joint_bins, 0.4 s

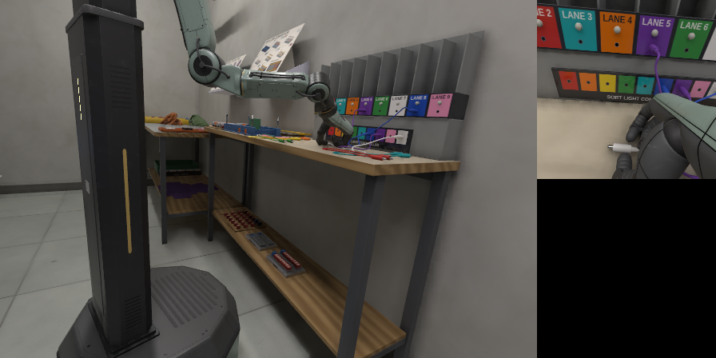R joints 49 8 83 39 -63 -16, 540 -284 848, 27 42 -87, 85 -53 0, 10, tips 23 36 128, 24 77 130, 8 52 90, -13 48 80. Torso joints 751. Base. Camera -310 -827 934, 69 69 -23, 72 -69 7

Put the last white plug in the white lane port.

128 128 130 128 127 129 6 128 131 127 128 122 128 128 128 128 128 128 128 128 128 128 128
